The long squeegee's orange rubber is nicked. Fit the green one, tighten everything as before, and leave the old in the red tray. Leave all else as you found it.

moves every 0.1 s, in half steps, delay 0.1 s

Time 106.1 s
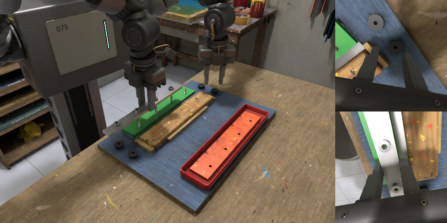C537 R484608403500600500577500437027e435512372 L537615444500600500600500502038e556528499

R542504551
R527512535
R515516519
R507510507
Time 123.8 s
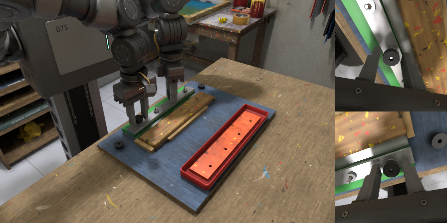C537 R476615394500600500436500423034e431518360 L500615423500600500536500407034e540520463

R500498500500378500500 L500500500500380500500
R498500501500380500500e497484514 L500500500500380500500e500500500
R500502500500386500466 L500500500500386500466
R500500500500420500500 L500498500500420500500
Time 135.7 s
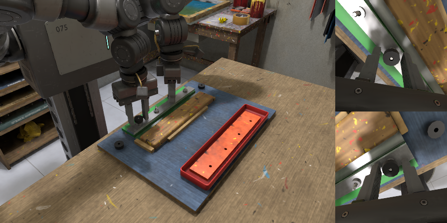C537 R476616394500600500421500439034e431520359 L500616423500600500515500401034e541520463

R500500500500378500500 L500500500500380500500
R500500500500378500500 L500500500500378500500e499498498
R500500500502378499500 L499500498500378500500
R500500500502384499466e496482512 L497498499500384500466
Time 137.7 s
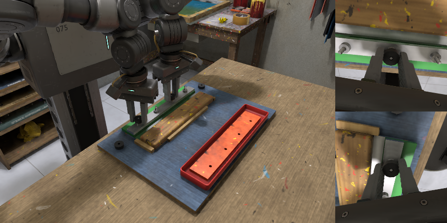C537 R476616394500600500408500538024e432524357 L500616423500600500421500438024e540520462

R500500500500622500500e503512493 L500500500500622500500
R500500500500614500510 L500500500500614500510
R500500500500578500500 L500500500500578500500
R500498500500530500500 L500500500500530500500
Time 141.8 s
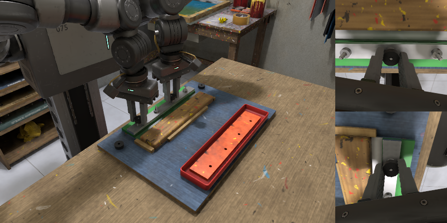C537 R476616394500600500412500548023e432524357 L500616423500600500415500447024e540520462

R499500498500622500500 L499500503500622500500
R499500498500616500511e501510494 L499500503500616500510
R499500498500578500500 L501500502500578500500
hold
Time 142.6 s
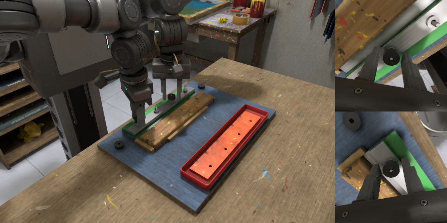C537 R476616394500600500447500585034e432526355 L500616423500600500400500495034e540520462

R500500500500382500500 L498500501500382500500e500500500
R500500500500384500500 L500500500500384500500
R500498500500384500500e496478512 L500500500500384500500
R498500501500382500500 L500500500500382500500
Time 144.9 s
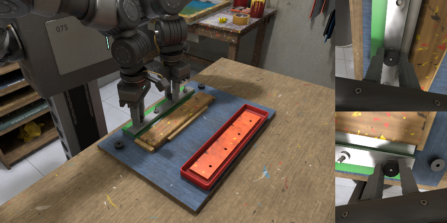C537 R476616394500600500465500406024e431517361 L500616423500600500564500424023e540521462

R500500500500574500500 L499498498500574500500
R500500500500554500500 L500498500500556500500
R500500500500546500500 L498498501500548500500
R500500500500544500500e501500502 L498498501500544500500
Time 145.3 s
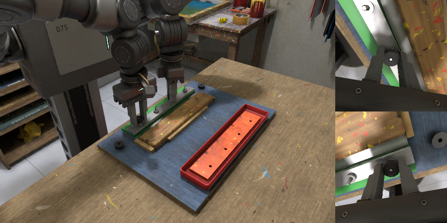C537 R476616394500600500424500435024e431520359 L500616423500600500520500402023e540521462

R500500500500542500500 L498498501500544500500
R500500500500542500500 L498498501500544500500
R500500500500544500500 L498498501500544500500e497494499
R500500500500544500500 L500498500500544500500
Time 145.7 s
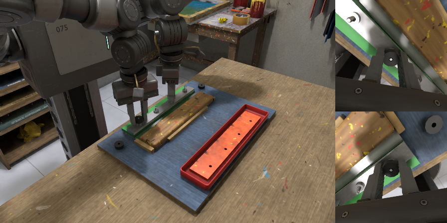C537 R476616394500600500408500461024e431520359 L500616423500600500488500401023e541521462

R500500500500542500500 L498498501500542500500
R500500500500542500500 L498498501500540500500
R500500500500532500500 L498498501500532500500
R500500500500522500500 L498498501500522500500
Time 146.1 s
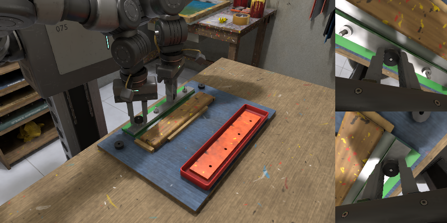C537 R476616394500600500400500491024e432522358 L500616423500600500460500408023e540520462

R500500500500496500500 L500500500500496500500
L500500500500488500500
hold
hold
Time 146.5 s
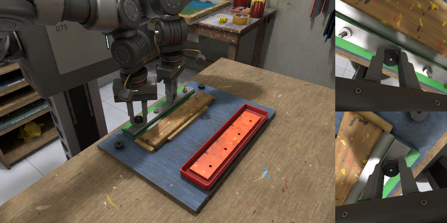C537 R476616394500600500400500491024e432522358 L500616423500600500459500409023e541521462

hold
L500500500500510500500
L498500501500522500500
L498500501500530500500
L498500501500530500500
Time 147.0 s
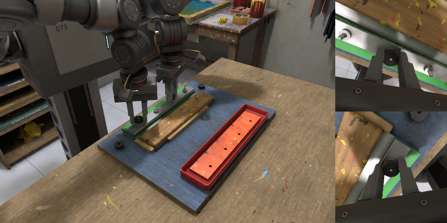C537 R476616394500600500400500491024e432522358 L500616423500600500453500412023e541521462

L498500501500522500500
L500500500500490500500
L500500500500484500500
hold
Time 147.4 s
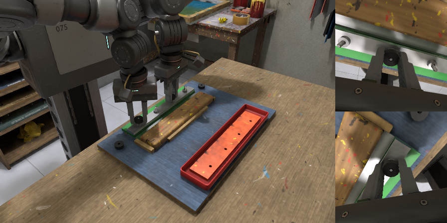C537 R476616394500600500400500491024e432522358 L500616423500600500445500417023e541521462

hold
hold
R500500500500500500512 L500500500500500500514
R500498500500498500500 L500498500500498500500
R500490500500486500500 L500490500500488500500
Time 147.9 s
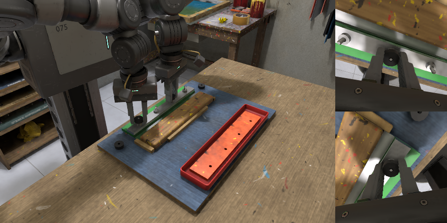C537 R476616394500600500400500491024e432522358 L500616423500600500447500415023e541521462

R500480500500468500514 L500480500500472500505
R500470500500436500500 L498470501500442500500
R497468499500404500500 L499468503500416500500e494476516
R492480491500388500500 L509480511502404499500e500484519
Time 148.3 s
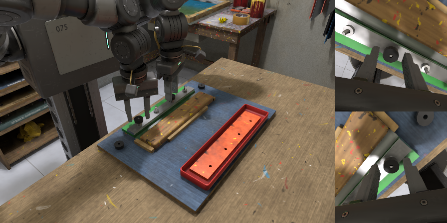C537 R476612394500600500406500467038e431519359 L500612423500600500467500406038e540519464

R485492481500384500500 L522492524500400500500e513496532
R474500462500380500500 L542500544501396502500e531506559
R462504448500382500500 L560500564500398500500e541508583
R456516438500380500500 L571500578500396500500e544512602
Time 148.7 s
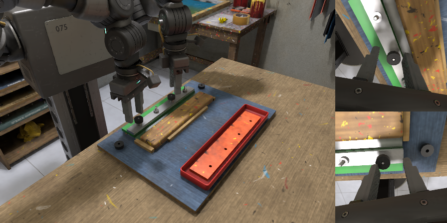C537 R473610390500600500461500408038e426514358 L504610428500600500537500407038e543517471

R456530443500384500500 L573500584500398500500e541516612
R468536457500404500500 L572512580503398501500e535526606
R480532472500430500500 L568522573502402499500e529532593
R490520485500460500500 L553534556502414499500e524536568
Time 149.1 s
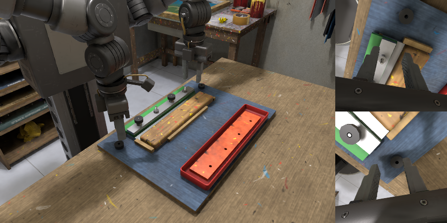C537 R465615379500600500538500408038e417515351 L519610444500600500590500457038e552521494

R497506495 L533536536500434500500e518532539
L514526517500464500500
L503512505
hold
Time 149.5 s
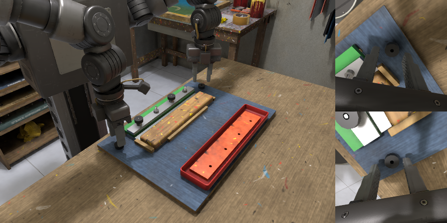C537 R463617377500600500554500416038e416516350 L527617453499600500600501504038e556528504

L500500500502500499500
hold
L500500500500500500500
hold
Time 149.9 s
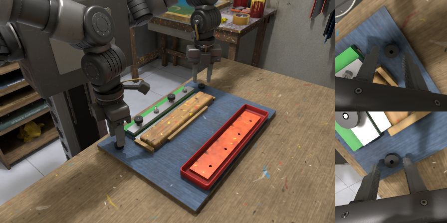C537 R463617377500600500554500416038e416516350 L527618453500600500600500505038e556528503

R500502500 L500502500
R502506499 L499506498
R502516499 L501514497
R502526499 L502526499
R500528500 L502528499
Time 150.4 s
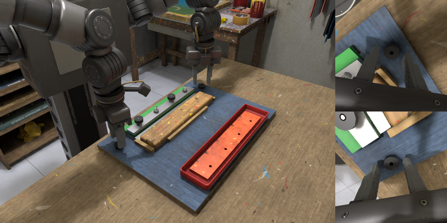C537 R464620377500600500554500416038e417517350 L528620453500600500600500505038e556529503

R500520500 L500520500
R500512500 L500510500
L498504501
hold
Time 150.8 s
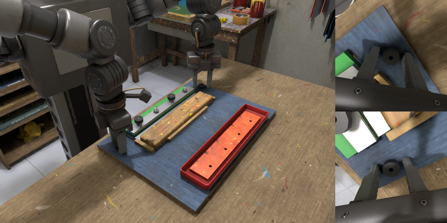C537 R464624377500600500554500416038e419520349 L528623453500600500600500505038e557532501

hold
R500500500500500500462 L500500500500500500462
hold
hold
hold
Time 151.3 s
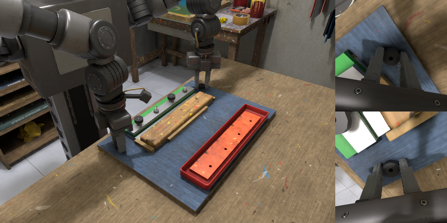C537 R464624377500600500554500416024e419520349 L528624453500600500600500505024e557532501

hold
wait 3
R498492501 L500492500
R498480501 L500480500
R500456500e483466514 L500456500
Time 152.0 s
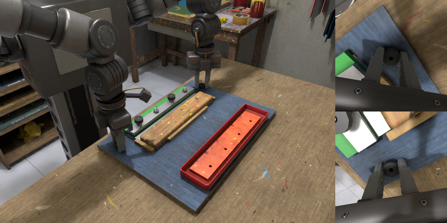C537 R464623377500600500554500416023e419520349 L528623453500600500600500505024e557532501

R500438500 L497438499
R502436503 L493436497
R506448510 L489446490
R518468524 L478468474e482466476
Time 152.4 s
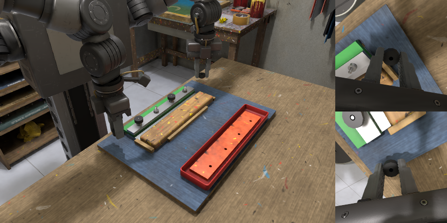C537 R464611377501600500554499416023e415513351 L527611452500600500600500505024e554525505

R529488538 L465488461e483472447
R545498559 L454498446e481478426
R555500574 L449500442e480482420
R559500585 L450500449
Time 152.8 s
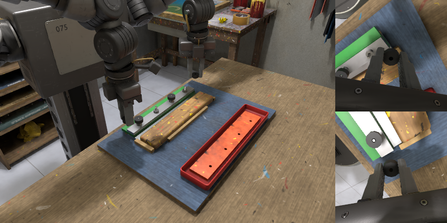C537 R471608387500600500554500416023e420510358 L519608443500600500600500505024e551519495

R561500587 L460500459
R553500575 L477500475
R543500560 L490500488
R530500540
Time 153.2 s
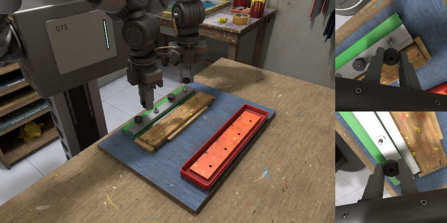C537 R483608403500600500554500416023e434511370 L512608436500600500600500505024e547517483

R518500524
hold
R501500502
hold
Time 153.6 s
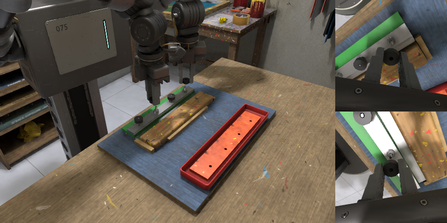C537 R486608408500600500554500416023e438512375 L512608436500600500600500505024e547517482

hold
R500502500 L498502501
R503506501 L498506504
R504508502 L497508507
R505508504 L500510507
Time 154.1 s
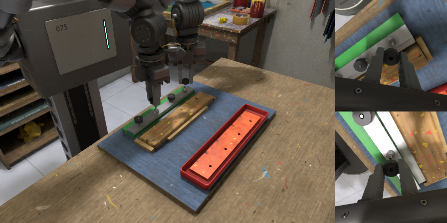C537 R487609408500600500554500416023e439513375 L512609436500600500600500505024e547517482

R505508504 L500510507
R504510502 L498508508
R504510502 L499508506
R501508502 L499508503
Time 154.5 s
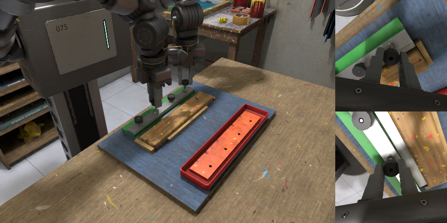C537 R488611408500600500554500416023e440514376 L512611438500600500600500505024e548519482

R500508500e502500503 L500510500
R500508500 L498510501
R498508501 L498508501
R498510501 L500508500
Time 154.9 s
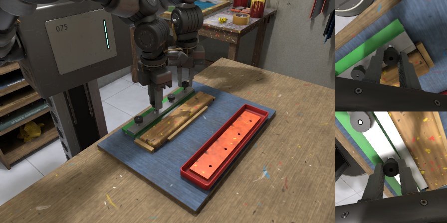C537 R488613409500600500554500416023e441515376 L511613438500600500600500505024e549520482

R500510500 L500508500
R500508500 L499508498
R500506500 L500506500
hold
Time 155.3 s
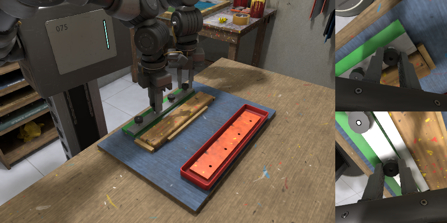C537 R488615409500600500554500416023e442516376 L512615438500600500600500505024e549521481

hold
R500502500500548500500 L500502500500550500500
R500502500500596500500 L500502500500598500500e500500500
R500502500500620500500 L500502500500618500500
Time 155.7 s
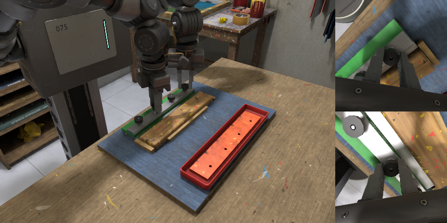C537 R488615409500600500534500406023e442517375 L512615438500600500598500482024e549522481

R500502500500622500500 L500502500500620500500
R500502500500622500500e505520485 L500502500500622500500e502504499
R500502500500622500500 L498502501500624500500
R500502500500622500500 L498502501500622500500
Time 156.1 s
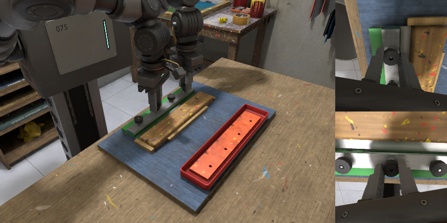C537 R488615409500600500450500413023e443522372 L512615438500600500550500413024e549522481

R500502500500624500500 L498502501500622500500e502504499
R500502500500622500500e505518492 L498502501500622500500
R500500500500622500500e501500502 L498502501500622500500
R500500500500622500500 L498502501500622500500
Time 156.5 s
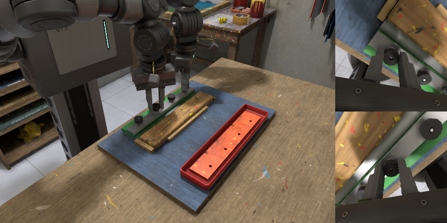C537 R488615409500600500401500483023e444526369 L512615438500600500465500406024e550523480

R500502500500622500500e501500502 L498502501500624500500
R500502500500622500500e499496503 L498502501501622502500
R500502500500622500500 L498502501500622500500
R500502500501622502500e500500500 L498502501500624500500e501502497
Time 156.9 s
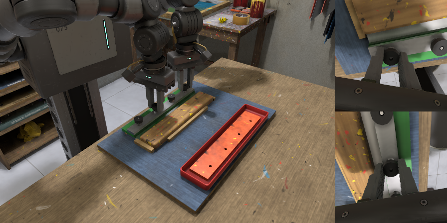C537 R488615409500600500424500565023e444526370 L512615438500600500406500466024e550524480

R500500500501614502511 L498502501500616500510
R500500500500578500500e500502500 L498500501500578500500
R500500500500530500500
R500500500500464500500 L500500500500464500500
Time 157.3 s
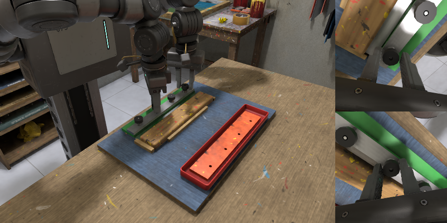C537 R488615409500600500481500598034e444527369 L512615438500600500406500533034e551525481

R498500501500410500500 L500500500500410500500e496494498
R499500498500382500500 L500500500500382500500
R500500500500378500500e494474513 L500500500500378500500
R500500500500380500500 L500500500500380500500
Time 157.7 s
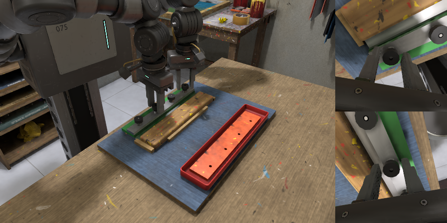C537 R488615409500600500427500569034e444524371 L511615438500600500404500471034e550524480

R500500500500378500500 L500500500500378500500e497494499
R500500500500378500500 L500500500500378500500
R500498500500378500500e494474520 L500498500500378500500
R500498500500378500500 L500500500500378500500
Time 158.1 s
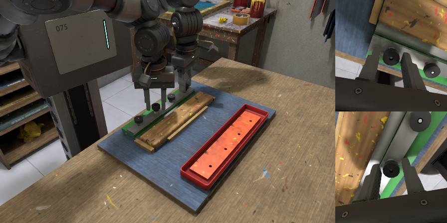C537 R488615409500600500401500488034e443519374 L512615438500600500461500408034e550523480

R498498501500380500500 L498500501500378500500e498494501
R498500501500380500500 L498500501500380500500
R500500500500380500500e494476520 L500500500500380500500e496492500
R500500500500378500500 L500500500500380500500
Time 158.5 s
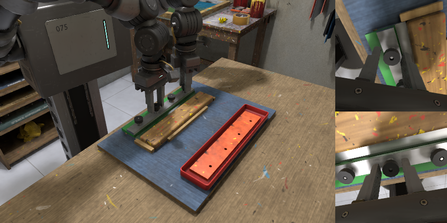C537 R488615409500600500446500416034e441514378 L511615438500600500545500411034e550523480

R500500500500378500500 L500498500500378500500
R500500500500378500500e493478523 L500500500501378502500e498496501
R500500500502386499466 L499500498500386500466
R500498500500422500500 L500500500500422500500
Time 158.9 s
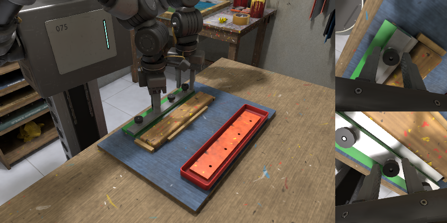C537 R488615409500600500530500405034e441510383 L512615438500600500598500478034e549522480

R500500500500472500500 L498500501500472500500
R500500500500536500500 L500500500500536500500
R500500500500590500500e501512483 L500500500500590500500
R500500500500616500500 L500500500500616500500e501502502
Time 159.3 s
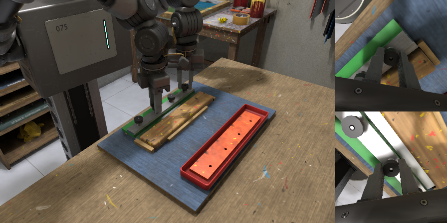C537 R488615409500600500534500406024e440509384 L512615438500600500598500482023e549522480

R500500500500624500500 L500500500500622500500
R500500500500622500500 L500500500500622500500
R500500500500620500500e505520478 L500500500500622500500e503502501
R500500500500622500500 L498500501500622500500
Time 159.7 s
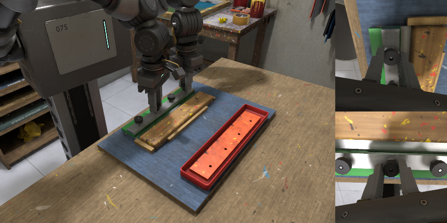C537 R488615409500600500450500413024e441513379 L512615438500600500550500413023e550523480

R500500500500622500500 L498500501500622500500
R500500500500622500500e504520483 L498500501500622500500e500502500
R500500500500620500500 L498500501500620500500
R500500500500622500500 L498500501500622500500
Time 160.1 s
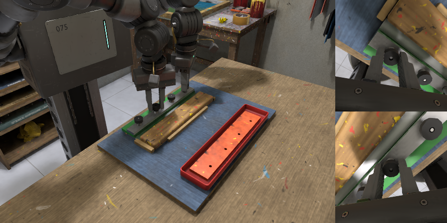C537 R488615409500600500401500484024e442518375 L512615438500600500464500407023e550523480

R499500498500620500500 L498500501500620500500e503504501
R499500498500622500500 L498500501500622500500
R499500498500622500500e505520490 L500500500500622500500e500502500
R499500498500622500500 L500500500500622500500
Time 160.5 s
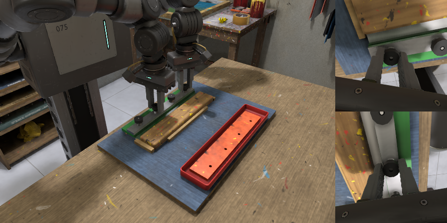C537 R488615409500600500424500565024e443523371 L512615438500600500406500467023e550524480

R499500498500616500510 L500500500500614500511
R500500500500578500500 L500500500500578500500
R500500500500530500500 L500500500500530500500
R499498503500464500500 L498500501500464500500e497494499
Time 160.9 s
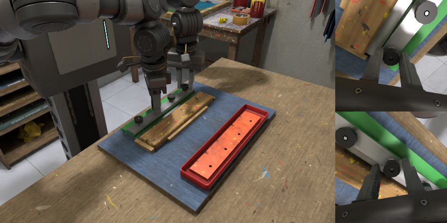C537 R488615408500600500482500598034e444527369 L512615438500600500406500533033e551525480

R498498501500410500500e496478512 L498500501500410500500
R498500501500382500500 L500498500500384500500
R500500500500378500500 L500498500500378500500
R500500500500378500500e494474516 L500500500500376500500e496494500
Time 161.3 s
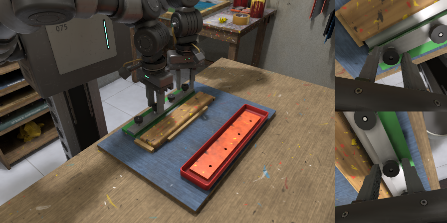C537 R488615409500600500427500569034e444524371 L512615438500600500404500472034e551524480

R500500500500378500500 L500502500500380500500
R498500501500376500500 L500500500500378500500
R500500500500380500500e495476518 L498498501500380500500e497494499
R500500500500380500500 L500500500500378500500
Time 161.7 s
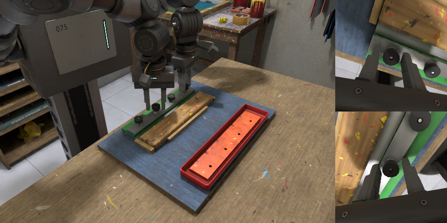C537 R488615409500600500401500487034e443519374 L512615438500600500461500408034e550524480

R500498500500380500500 L500500500500378500500
R500498500500378500500 L500500500500378500500e496494500
R500500500502378499500 L500500500500378500500
R498500501502380499500e492476521 L499498498500380500500
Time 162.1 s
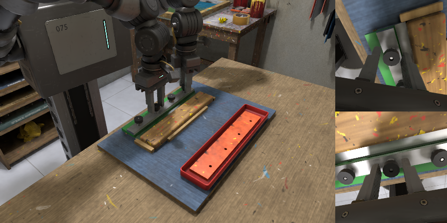C537 R488615409500600500446500416034e442515378 L512615438500600500546500411034e550523480

R500500500500378500500 L499498498500378500500
R500498500500380500500 L500500500500380500500e498494501
R500500500500386500466 L499500503500388500466
R500500500500422500500 L500500500500422500500
